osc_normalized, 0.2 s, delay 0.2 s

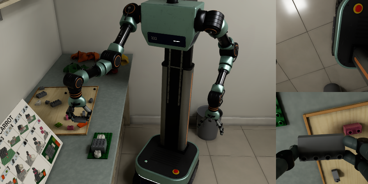R 611 -275 889, -12 -7 -99, 34 -94 2, 57, tips 0 -38 145, 12 36 146, -12 36 146. L 66 300 638, 0 0 -100, 0 -100 0, 126, tips 0 75 145, 12 -74 147, -12 -74 147. Base. Camera 1492 533 1681, -77 -41 -49, -46 89 -2

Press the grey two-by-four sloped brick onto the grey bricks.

[-0.015, -0.011, 0.004, 0.003, -0.003, 0.000, 0.33, 0.000, 0.000, 0.000, 0.000, 0.000, 0.000, 0.000, 0.000, 0.000, -0.008, -0.009, 0.005, 0.000, 0.000, 0.000, -1.00, 0.000, 0.000, 0.000, 0.000, 0.000, 0.000, 0.000, 0.000, 0.000, 0.091, 0.128, 0.025]
